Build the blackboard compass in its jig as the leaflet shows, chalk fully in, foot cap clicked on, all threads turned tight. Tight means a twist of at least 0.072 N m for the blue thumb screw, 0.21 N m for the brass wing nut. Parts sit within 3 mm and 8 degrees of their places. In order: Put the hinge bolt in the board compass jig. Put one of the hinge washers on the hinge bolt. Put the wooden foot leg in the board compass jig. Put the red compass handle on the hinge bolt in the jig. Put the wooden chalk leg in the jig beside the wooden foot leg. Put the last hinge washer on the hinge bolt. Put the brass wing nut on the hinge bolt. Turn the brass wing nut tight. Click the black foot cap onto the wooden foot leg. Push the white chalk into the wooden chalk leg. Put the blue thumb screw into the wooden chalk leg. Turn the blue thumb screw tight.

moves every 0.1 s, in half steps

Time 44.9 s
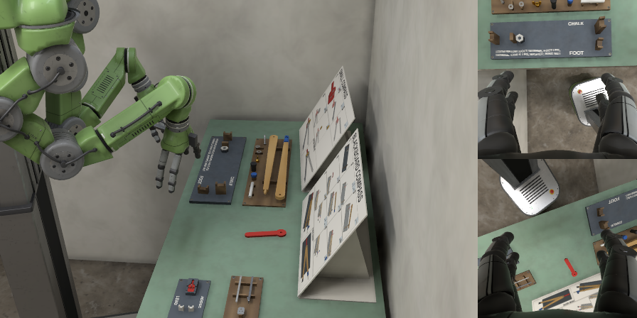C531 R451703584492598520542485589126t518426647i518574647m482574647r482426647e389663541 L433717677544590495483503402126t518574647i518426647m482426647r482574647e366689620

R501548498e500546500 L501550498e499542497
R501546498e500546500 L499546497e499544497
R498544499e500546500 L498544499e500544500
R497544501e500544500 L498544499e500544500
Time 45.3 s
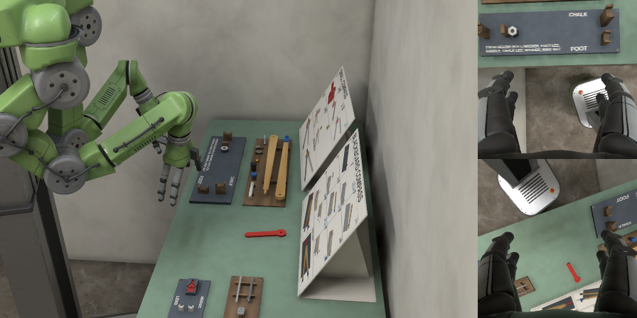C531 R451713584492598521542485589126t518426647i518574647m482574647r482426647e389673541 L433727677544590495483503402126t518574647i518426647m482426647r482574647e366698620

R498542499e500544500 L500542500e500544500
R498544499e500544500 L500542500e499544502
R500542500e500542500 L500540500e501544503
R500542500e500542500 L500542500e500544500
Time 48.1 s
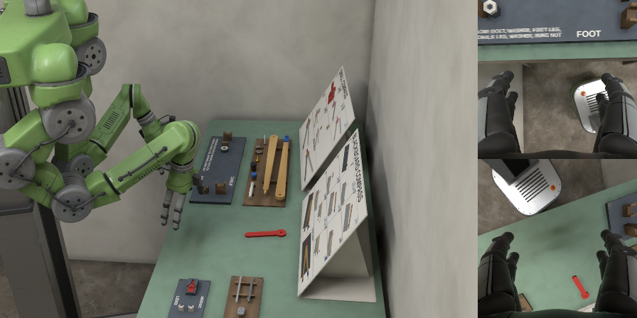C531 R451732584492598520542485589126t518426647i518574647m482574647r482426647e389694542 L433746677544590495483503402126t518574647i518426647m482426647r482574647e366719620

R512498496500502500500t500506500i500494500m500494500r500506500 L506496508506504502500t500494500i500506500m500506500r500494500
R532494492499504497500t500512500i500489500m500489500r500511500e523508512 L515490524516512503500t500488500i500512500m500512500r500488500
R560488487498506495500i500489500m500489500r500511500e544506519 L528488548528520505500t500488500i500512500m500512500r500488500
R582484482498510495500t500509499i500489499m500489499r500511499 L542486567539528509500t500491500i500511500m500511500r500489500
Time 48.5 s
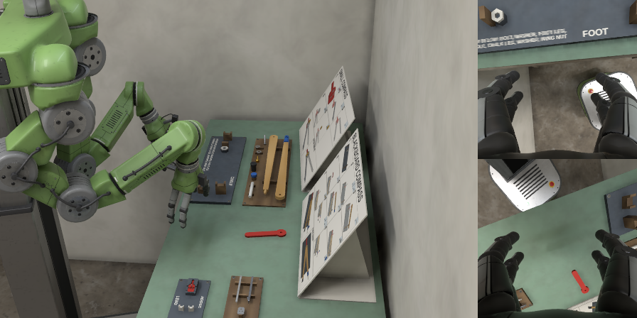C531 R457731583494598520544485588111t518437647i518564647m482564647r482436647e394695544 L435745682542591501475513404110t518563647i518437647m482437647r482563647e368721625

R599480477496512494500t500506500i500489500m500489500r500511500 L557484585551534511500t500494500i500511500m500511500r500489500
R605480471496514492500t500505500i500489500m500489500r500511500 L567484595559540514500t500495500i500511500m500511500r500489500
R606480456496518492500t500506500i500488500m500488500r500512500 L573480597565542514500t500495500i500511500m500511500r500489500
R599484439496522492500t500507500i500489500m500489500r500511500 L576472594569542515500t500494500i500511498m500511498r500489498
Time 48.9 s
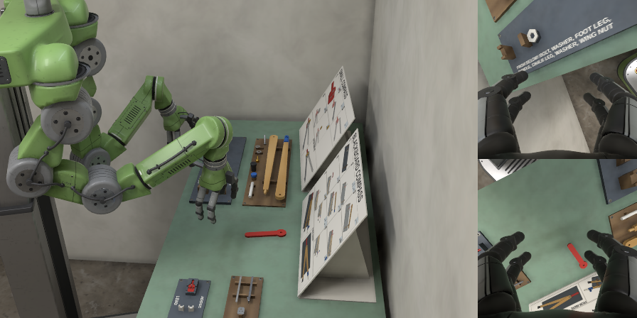C531 R478727577499598518552485584091t518444647i518551647m482551647r482449647e409692548 L449742701537589526449543425091t518556647i518449647m482449647r482551647e376723638

R584490421494524492500t500508500i500489500m500489500r500511500 L576466585571540514500t500492500i500511494m500511494r500489494
R568496407496528494500t500508500i500488500m500488500r500512500 L575460577569540513500t500492500i500512489m500512489r500488489
R551500395495530496500t500508500i500488500m500488500r500512500 L575454566569540515500t500491498i500513486m500513486r500487486
R541500387497530497500t500509500i500488500m500488500r500512500e522494478 L574450555571540516500t500491494i500511489m500511489r500489489
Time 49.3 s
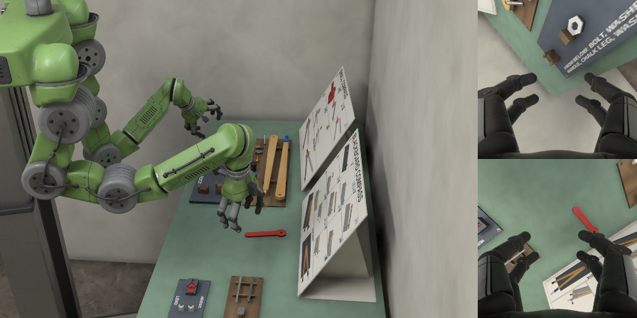C531 R494726559505599515566486573068t518454647i518538647m482538647r482463647e419691546 L465734718539574555427562470065t518546647i518465637m482465637r482535637e384723645

R528500383497530497500t500509500i500488500m500488500r500512500e513492475 L574448544571540516500t500491491i500510494m500510494r500490494
R517500381497532497500t500510500i500489500m500489500r500511500 L573446534571540516500t500491488i500509498m500509498r500491498
R507500386495532496500t500512500i500494500m500494500r500506500 L573444521570538518500t500489489i500506499m500506499r500494499
R502502391494528498500t500512500i500495500m500495500r500504500 L573448510570538518500t500490493i500505500m500505500r500495500
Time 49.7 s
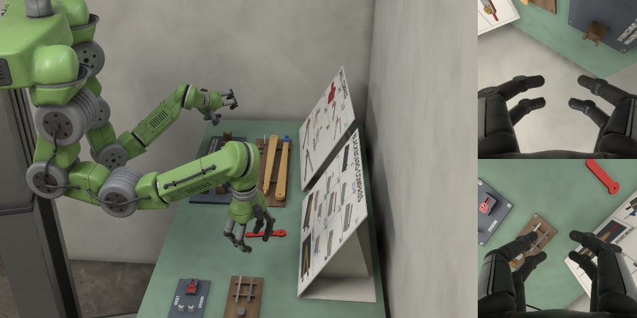C531 R499726535509599512581485557044t518466647i518525647m482525647r482475647e421691540 L481722726550547573418554521042t518533634i518476631m482476631r482524631e388724646

R498502406496524499500i500499500m500499500 L569452496569540520500t500492497i500505500m500505500r500495500
R499500428498518499500t500507498i500486496m500486496r500514496 L567458485569540521500t500492499
R498498457498512499500t500502500i500499500m500499500r500501500 L564460473567540521500
R498500480t500504499i500494498m500494498r500506498 L563464465569540521500t500495500
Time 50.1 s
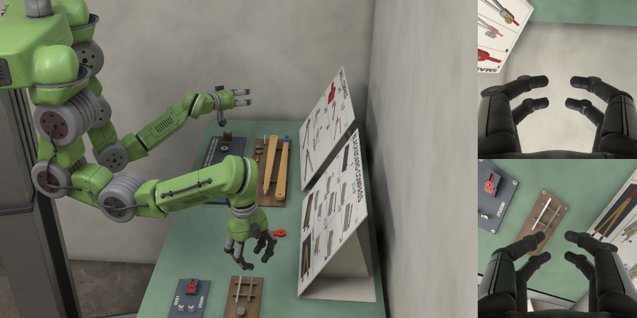C531 R499726519511599510587486546026t518475646i518517645m482517645r482483645e423691536 L496712724565520573424521562027t518523631i518480631m482480631r482520631e389724646

Rt500502501i500506502m500506502r500494502 L558470454569540521500t500496500
R497498501i500504501m500504501r500496501 L552476448566540523500t500501499i500501499m500501499r500499499
L539484454553532518500t500499498i500505498m500505498r500495498
L520492471532520511500t500499500i500501500m500501500r500500499
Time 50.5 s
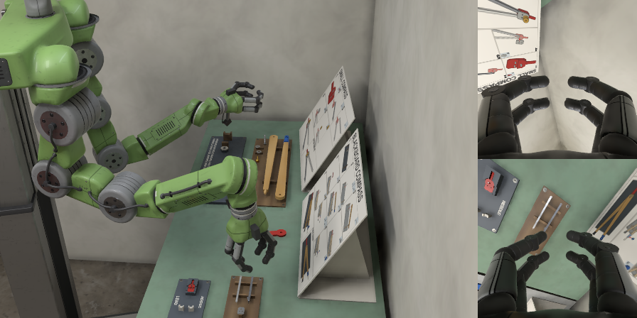C531 R499726519511599509588486546029t518477647i518522647m482522647r482478647e423691536 L508707714581502559443478579024t518521630i518482630m482482630r482518630e389724646

L508498484515512505500i500499501m500499501r500501501
L503500491509508503500
L503500491509506503500
L503500491509506503500
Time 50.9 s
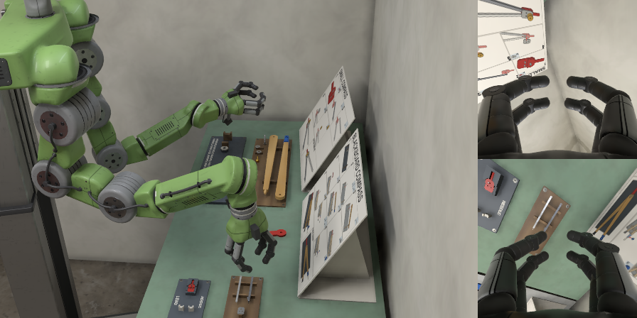C531 R499726519511599509588486546029t518477647i518522647m482522647r482477647e423691536 L510706711584499554449469580022t518519631i518481631m482481631r482519631e388724646

L504498489509506503500
L505498491509506503500
L506498489509506503500
L506498489509506503500
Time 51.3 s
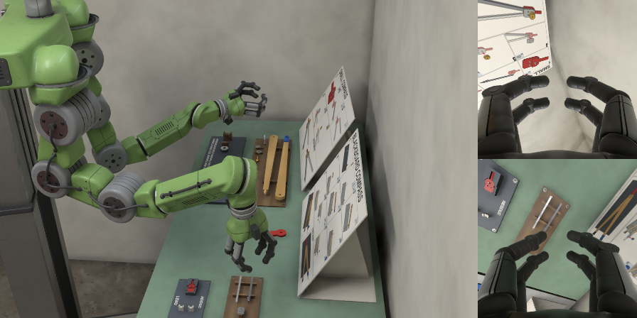C531 R499726519511599509588486546029t518477647i518522647m482522647r482477647e423691536 L511706709586498550453462579022t518519631i518481631m482481631r482519631e388724646

L506500489509506503500
L505504491509506503500
L505502491511506504500
L506498489511506504500
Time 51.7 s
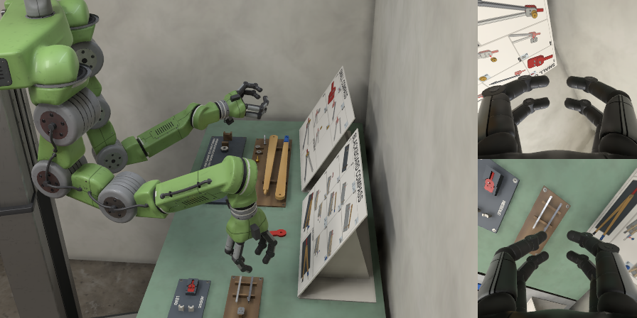C531 R499726519511599509588486546029t518477647i518522647m482522647r482477647e423691536 L513707707588497547457455578022t518519631i518481631m482481631r482519631e389724646

L506496487511508504500
L507496486513510505500
L507496486515512505500
L505500485515512505500
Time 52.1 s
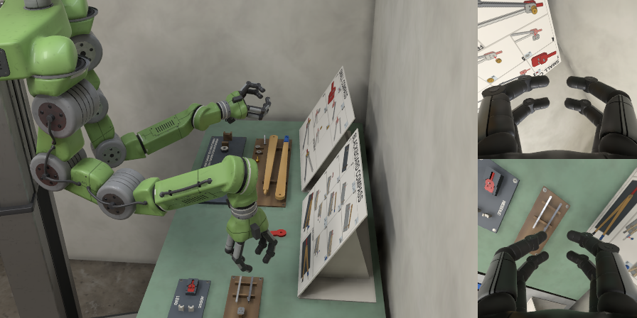C531 R499726519511599509588486546029t518477647i518522647m482522647r482477647e422688536 L515706704590495544461446575022t518519631i518481631m482481631r482519631e388717646

L505498485515514505500
L507500486514516507500
L507500486514516507500
Re512544496 L506498487514516507500e516384510
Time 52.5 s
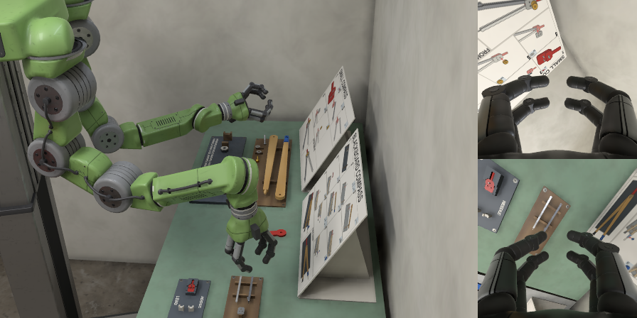C531 R499726519511599509588486546029t518477647i518522647m482522647r482477647e421683537 L517705701592494539466438570022t518519631i518481631m482481631r482519631e389703646

L510500476520520509500
L526502456539526516500e520456511
L538492445557532518500e525480513
L540506444568534519500e529502514
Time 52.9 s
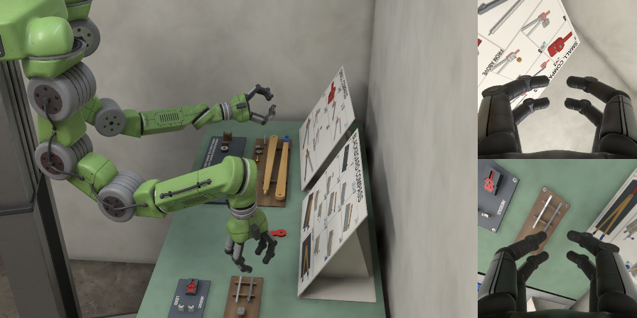C531 R499726519511599509588486546029t518477647i518522647m482522647r482477647e423690536 L520706694597495525481423560022t518519631i518481631m482481631r482519631e392692648

L539508448569536520500e530508517
L536516455571534522500e534502518
L531520464570532524500
L526524475570532524500
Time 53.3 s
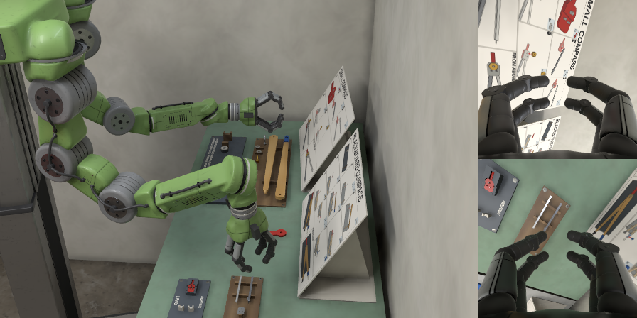C531 R499726519511599509588486546029t518477647i518522647m482522647r482477647e423691536 L528710683600504500503402518022t518519631i518481631m482481631r482519631e398692651

L519532488569532526500e536492523
L515538499569530526500
L511542510569530528500
L505542523568530530500
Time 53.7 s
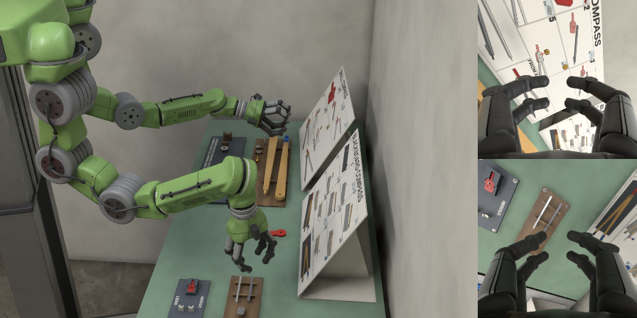C531 R499726519511599509588486546029t518477647i518522647m482522647r482477647e423692536 L533719681595528485520410460022t518519631i518481631m482481631r482519631e405690655

L498544537569528534500
L486544552565524537500
L477540566563522539500
L469538578560522540500
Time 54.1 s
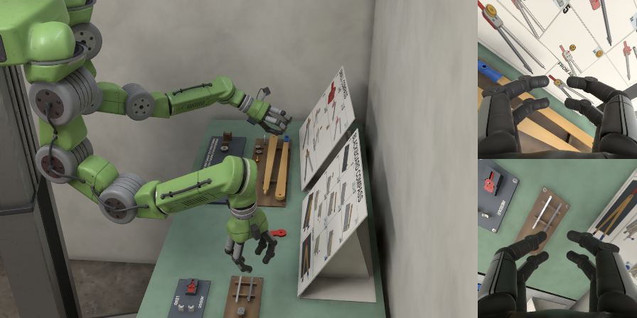C531 R499726519511599509588486546029t518477647i518522647m482522647r482477647e423692536 L530730691581557488527445421022t518519631i518481631m482481631r482519631e412685660

Re497488501 L464534585557520543500e535488527
L459528589553518543500e531492526
L456520584545514541500
L461514569535510533500
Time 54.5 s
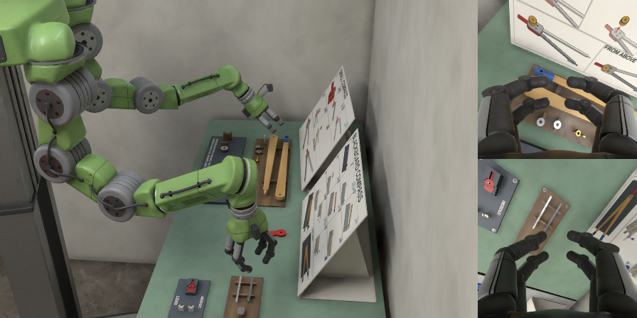C531 R499726519511599509588486546029t518477647i518522647m482522647r482477647e422690536 L522737709561579504525486404022t518519631i518481631m482481631r482519631e418682666

L470508549525508526500
L483502524514504515500
L494498506
hold
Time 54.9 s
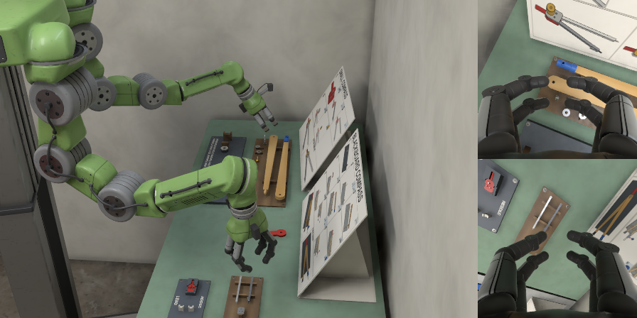C531 R499726519511599509588486546029t518477647i518522647m482522647r482477647e422690536 L518738716551585512522500402022t518519631i518481631m482481631r482519631e421680668

hold
hold
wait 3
Re503508499 L498516499501500498500e500518500
L497536501499500497500
